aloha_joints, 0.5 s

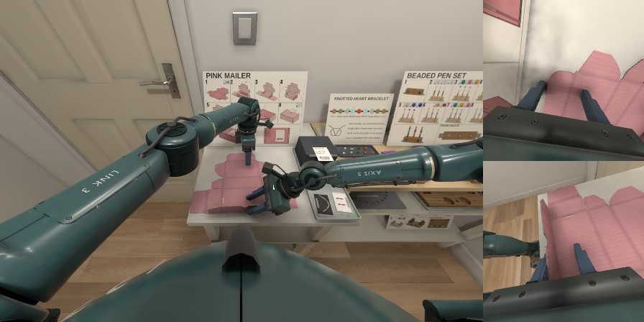R joints 86 44 -118 116 -79 21 -36, 364 -30 17, 0 72 -70, 100 0 0, 40. L joints 81 -16 -98 17 -85 82 -53, 586 -24 14, -4 -1 -100, -100 -6 4, 70. Torso joints 348. Base. Head 0 46. Camera 109 0 477, 70 0 -72, 0 -100 0
[1.410, -0.277, -1.712, 0.300, -1.487, 1.424, -0.929, 0.63, 1.509, 0.775, -2.063, 2.025, -1.376, 0.375, -0.631, 0.37, 0.348, 0.000, 0.000, 0.000, -0.002, 0.802]

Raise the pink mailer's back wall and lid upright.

[1.403, -0.218, -1.723, 0.436, -1.497, 1.409, -0.852, 0.63, 1.499, 0.767, -2.064, 2.011, -1.362, 0.388, -0.637, 0.36, 0.347, 0.000, 0.000, 0.000, -0.001, 0.802]
